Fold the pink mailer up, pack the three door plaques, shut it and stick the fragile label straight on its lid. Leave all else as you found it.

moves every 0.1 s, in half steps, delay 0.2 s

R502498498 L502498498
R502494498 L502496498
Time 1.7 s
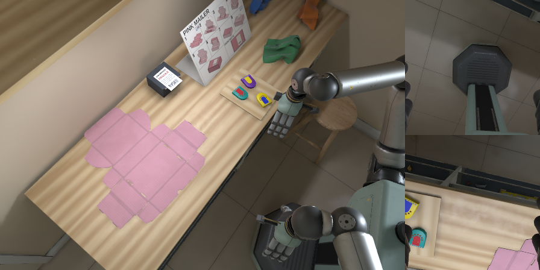C566 R586731371501600500466500406126t500425645i523574647m500574647r477574647e661662374 L569722269500600500533500594126t500576645i523426647m500426647r477426647e597654196

R502486498e496488499 L502488498e498488502
R502476498e496476501 L502476498e498476502
R503466496e496466501 L502464498e496466501
R503456496e496458497 L502456498e499460504
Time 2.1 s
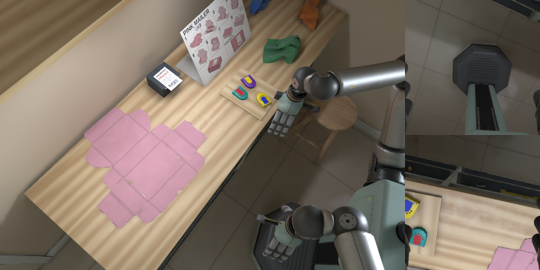C566 R586729371501600500466500406126t500425645i523574647m500574647r477574647e661661374 L569720269500600500533500594126t500576645i523426647m500426647r477426647e597653196

R500446498e495454493 L500448498e505454505
R500446498e495454493 L501448496e505454505
R502454498e496456497 L502454498e500458502
R502458498e496460499 L502458498e498460502
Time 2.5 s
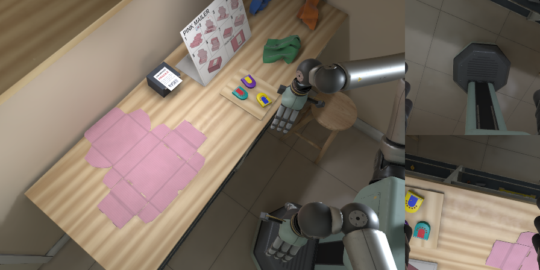C566 R586719371501600500466500406126t500425645i523574647m500574647r477574647e661652374 L569710269500600500533500594126t500576645i523426647m500426647r477426647e597644196

R502458498e496462499 L500460498e498460502
R500458498e496460499 L500458498e500460502
R500460498e496460499 L502458498e498460502
R502458498e496460499 L502458498e498460502
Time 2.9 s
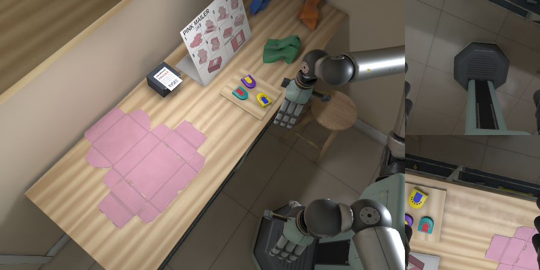C566 R586710371501600500466500406126t500425645i523574647m500574647r477574647e661643373 L569701269500600500533500594126t500576645i523426647m500426647r477426647e598635196

R502458498e496460499 L503460496e498460502
R502456498e496458499 L502458498e500458502
R502460498e496460501 L502460498e498460502
R502458498e496460499 L502458498e498460502
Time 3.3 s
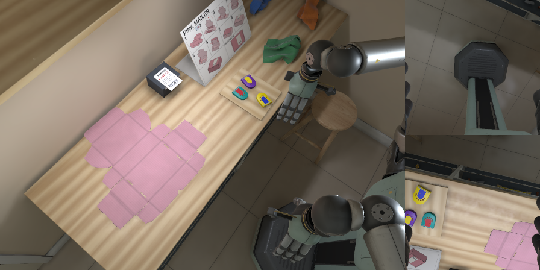C566 R586701371501600500466500406126t500425645i523574647m500574647r477574647e661634373 L569692269500600500533500594126t500576645i523426647m500426647r477426647e598626196

R502458498e496460499 L502458498e498460502
R502456498e496458499 L502458498e498460502
R503458496e496460499 L503460496e498460502
R501462496e496460501 L501462496e496460501
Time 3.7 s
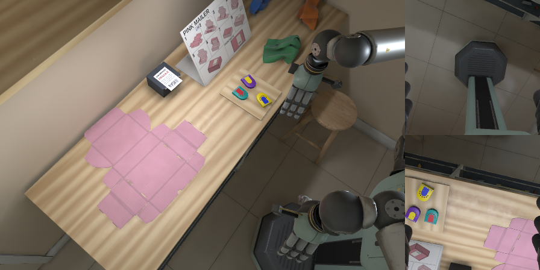C566 R586692371501600500466500406126t500425645i523574647m500574647r477574647e661625373 L569683269500600500533500594126t500576645i523426647m500426647r477426647e598617196

R500470498e497464508 L500468498e490464498
R502480498e497478508 L502482498e490476500
L502492498
hold
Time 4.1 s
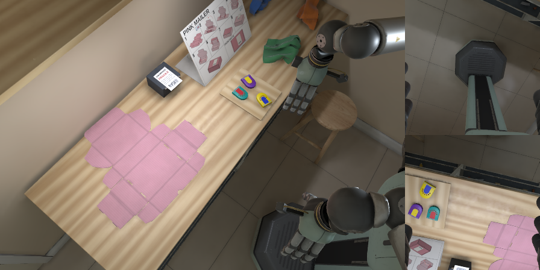C566 R586685371501600500466500406126t500425645i523574647m500574647r477574647e661616374 L569675269500600500533500594126t500576645i523426647m500426647r477426647e597608196

hold
hold
hold
hold
B504503497
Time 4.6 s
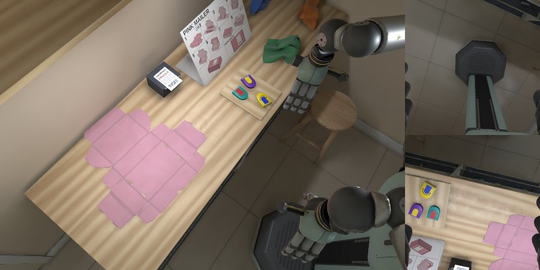C566 R586685371501600500466500406126t500425645i523574647m500574647r477574647e661615375 L569675269500600500533500594126t500576645i523426647m500426647r477426647e597607196

B512509492
B520515487
B527521483
B533525479
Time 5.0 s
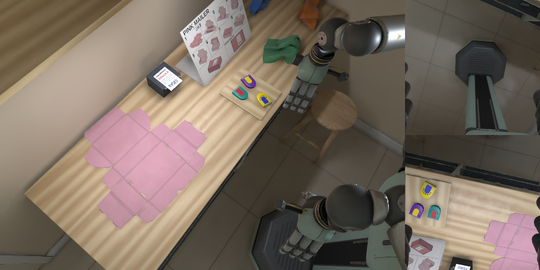C566 R585684372500600500464500407126t500425645i523574647m500574647r477574647e659615374 L567674270499600500535500594126t500576645i523426647m500426647r477426647e593607196

B541530474
B545533471
B549537468
B553539466
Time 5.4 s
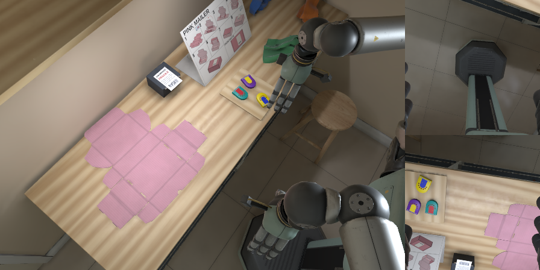C566 R573685372501600500458500409126t500425645i523574647m500574647r477574647e649615369 L547675271500600500541500591126t500576645i523426647m500426647r477426647e572607196

B555540465
B556540465
B555540465
B554539466
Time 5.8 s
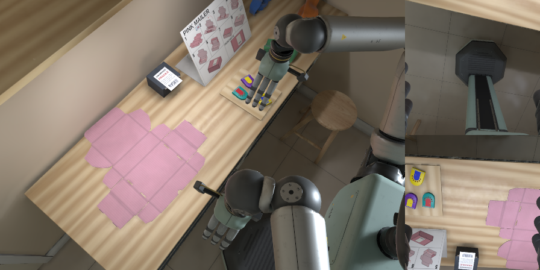C566 R557685374501600500449500414126t500425645i523574647m500574647r477574647e633615364 L521675277500600500550500586126t500576645i523426647m500426647r477426647e539607199

B551538467
B547534470
B542531473
B536527477
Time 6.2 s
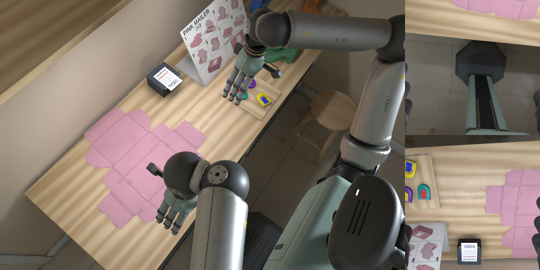C566 R542685377501600500441500420126t500425645i523574647m500574647r477574647e617615360 L496675284500600500559500581126t500576645i523426647m500426647r477426647e506607206

B529522481
B523517485
B515511490
B508506495
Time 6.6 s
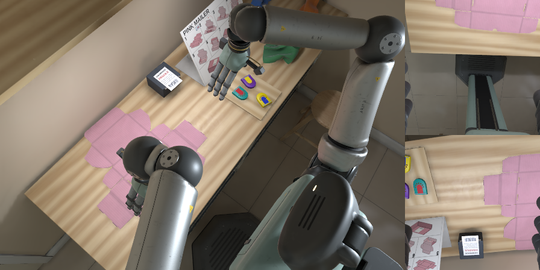C566 R532685381501600500435500424126t500425645i523574647m500574647r477574647e605615358 L480675291500600500564500577126t500576645i523426647m500426647r477426647e483607212

hold
hold
hold
hold
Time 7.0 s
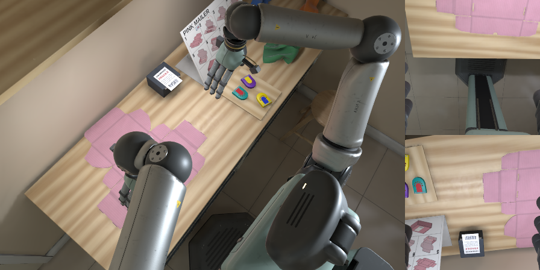C566 R530685381501600500434500425126t500425645i523574647m500574647r477574647e602615358 L478675292500600500565500576126t500576645i523426647m500426647r477426647e477607214

hold
hold
hold
hold
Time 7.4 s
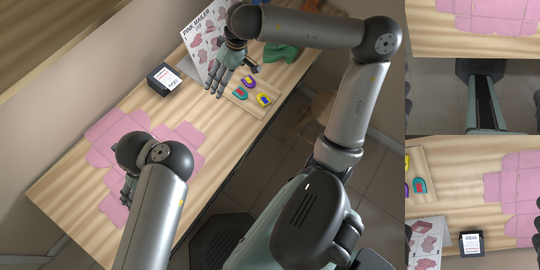C566 R530685382501600499434500425126t500425645i523574647m500574647r477574647e601615358 L478675293500600500565500576126t500576645i523426647m500426647r477426647e477607214

hold
L500500498
L500504500
L500508502500498498500
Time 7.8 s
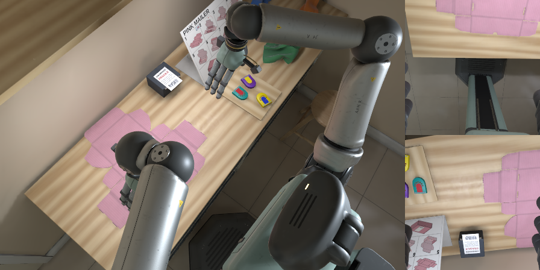C566 R531685382501600500434500425126t500425645i523574647m500574647r477574647e601615358 L478675292500600500565500576126t500576645i523426647m500426647r477426647e477607214

L499512504
L499518506500496498500
L498522510500494498500
L498528512503494496500
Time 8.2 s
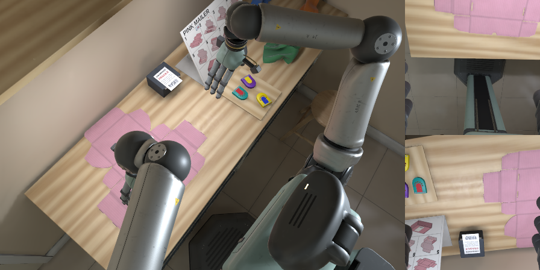C566 R530685382501600500434500425126t500425645i523574647m500574647r477574647e601615358 L477677294501600500564499577126t500576645i523426647m500426647r477426647e476608215

L500532514503494496500
L499538516503490496500e460528520
L501544518503488494500
L504548521503488492500
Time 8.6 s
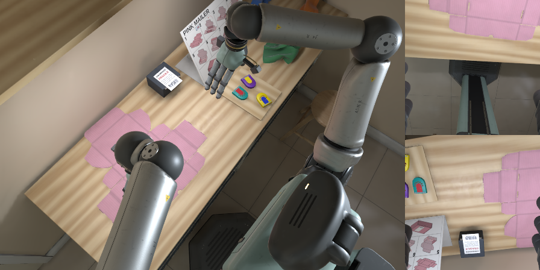C566 R530685382501600500434500425126t500425645i523574647m500574647r477574647e601615358 L477684297503600501560497580126t500576645i523426647m500426647r477426647e471611218

L506550523506488491500
L510554524506484489500e450548520
L512556524506482489500e448554521
L516558525506480487500e450556520
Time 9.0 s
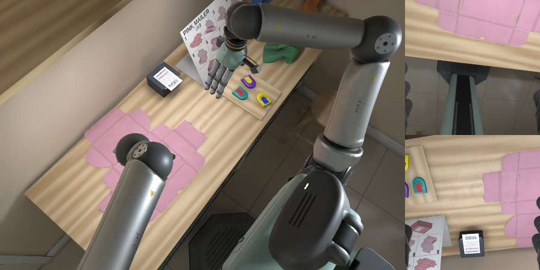C566 R530685382501600500434500425126t500425645i523574647m500574647r477574647e601615358 L478695303509599505552491585126t500576645i523426647m500426647r477426647e462618222

L520558526509478485500e451560516
L524562526509474483500e451568514
L526560527507472481500e453572512
L530560525508470477500e456578511
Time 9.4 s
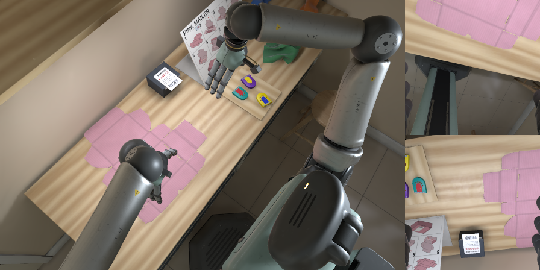C566 R530685382501600500434500425126t500425645i523574647m500574647r477574647e601615358 L482708309518598511536483592126t500576645i523426647m500426647r477426647e451630226

L532556526508466475500e459580505
L534552524506464475500e461584503
L534550524505460472500e465586500
L536548525505458468500e470590495
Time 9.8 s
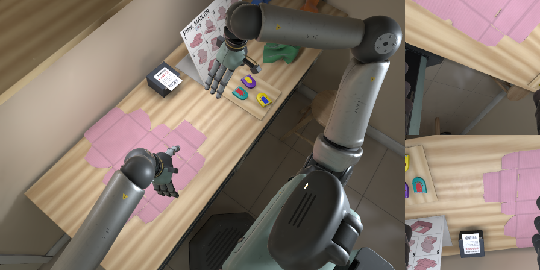C566 R530685382501600500434500425126t500425645i523574647m500574647r477574647e601615358 L488721316531593522509474596126t500576645i523426647m500426647r477426647e441646228

L535544522504456466500e473596489
L531538518502454466500e480592484
L529536517498450463500e481594479
L526532517497448461500e492592478
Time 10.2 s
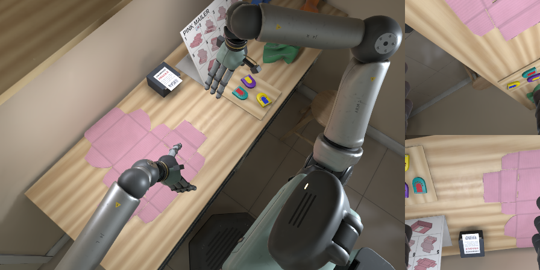C566 R530685382501600500434500425126t500425645i523574647m500574647r477574647e601615358 L496731322542583536472475592126t500576645i523426647m500426647r477426647e434665227

L522532514497448461500e495592473
L518530511495446459500e500590465
L513528508493446458500e504582464
L505526505491446458500e509578461
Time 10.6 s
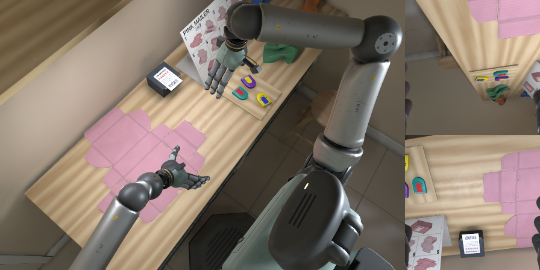C566 R530685382501600500434500425126t500425645i523574647m500574647r477574647e601615358 L501739326548571552433492574126t500576645i523426647m500426647r477426647e432685222

L500526500491446458500e514576456
L496526497489444456500e518574452
L493526495487444455500e520566453
L488528490487446457500e522560453
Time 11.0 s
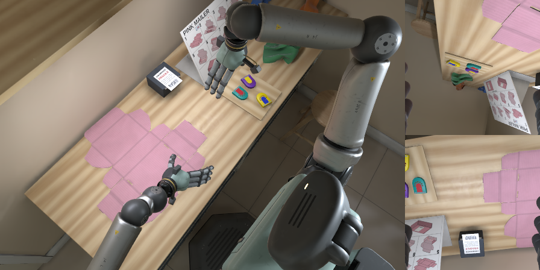C566 R530685382501600500434500425126t500425645i523574647m500574647r477574647e601615358 L501745327545560566411522540126t500576645i523426647m500426647r477426647e434702214

L484530485487448459500e525554451
L483530483489448459500e527548452
L481528479488450461500e527540452
L482528475488454463500e528536456
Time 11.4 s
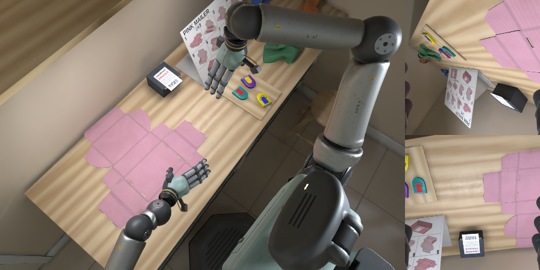C566 R530685382501600500434500425126t500425645i523574647m500574647r477574647e601615358 L498751325534555577415553499126t500576645i523426647m500426647r477426647e439715204

L480530474488454465500e528530456
L480532472487454467500e527528460
L481530470489458470500e525522460
L483528469491460472500e525518462
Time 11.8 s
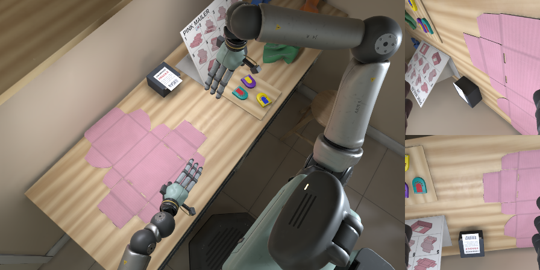C566 R530684382501600500434500425126t500425645i523574647m500574647r477574647e601615358 L493758320520555581439572467126t500576645i523426647m500426647r477426647e444723193

L485524467490462474500e522514465
L485524467492466476500e522510467
L487522469491468480500e519510473
L489520472493472483500e516508476
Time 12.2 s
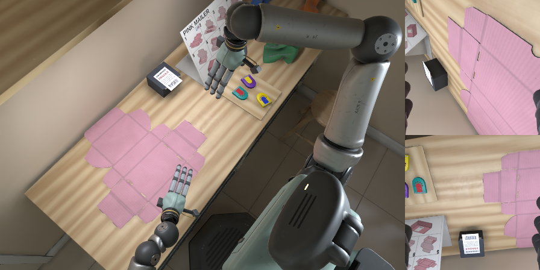C566 R530685382501600500434500425126t500425645i523574647m500574647r477574647e601615358 L488764313508558581469579447126t500576645i523426647m500426647r477426647e450727185

L490518474494476485500e514504476
L492516476494478487500e513504482
L496512479496482489500e512502488
L497510483495484491500e506504489
